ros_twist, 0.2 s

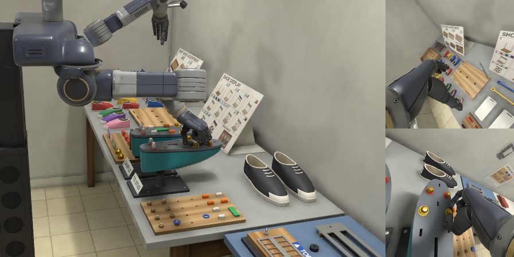R 499 -46 153, 5 -2 -100, 91 -40 5, 10, tips 17 29 107, 19 63 108, 6 45 63, -10 43 56, -22 42 51. L 540 560 428, -1 0 -100, -34 -94 1, 96, tips 15 12 123, 21 -106 124, 4 -106 125, -13 -107 122, -28 -104 102. Base. Camera -43 -1451 753, 33 88 -33, 94 -33 6

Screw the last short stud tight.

right_twist: {linear: {x: 0.002, y: 0.002, z: 0.000}, angular: {x: 0.01, y: -0.02, z: 2.15}}
right_gripper: {position: 0.012}
right_thumb: {thumb_x: 0.000, thumb_y: -0.005, thumb_z: 0.001}
right_index: {index_x: 0.000, index_y: 0.000, index_z: 0.000}
right_middle: {middle_x: 0.000, middle_y: 0.000, middle_z: 0.000}
right_ring: {ring_x: 0.000, ring_y: 0.000, ring_z: 0.000}
right_little: {little_x: 0.000, little_y: 0.000, little_z: 0.000}
left_twist: {linear: {x: -0.001, y: -0.005, z: 0.003}, angular: {x: 0.00, y: 0.00, z: 0.00}}
left_gripper: {position: 0.096}
left_thumb: {thumb_x: 0.000, thumb_y: 0.000, thumb_z: 0.000}
left_index: {index_x: 0.000, index_y: 0.000, index_z: 0.000}
left_middle: {middle_x: 0.000, middle_y: 0.000, middle_z: 0.000}
left_ring: {ring_x: 0.000, ring_y: 0.000, ring_z: 0.000}
left_little: {little_x: 0.000, little_y: 0.000, little_z: 0.000}
cmd_vel: {linear: {x: 0.000, y: 0.000}, angular: {z: 0.00}}
